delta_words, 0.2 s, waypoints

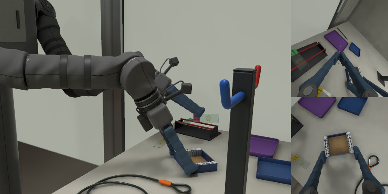R 94 294 663, 49 87 11, 23 0 -97, 97. L 164 218 821, 81 52 -27, -5 -39 -92, 0. Camera 317, 0 21 98, 100 -1 0

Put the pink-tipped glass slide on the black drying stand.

R right 0 tipaway 0 close 5 L right 5 down 5 away 33 tipnear 5 ccw 17
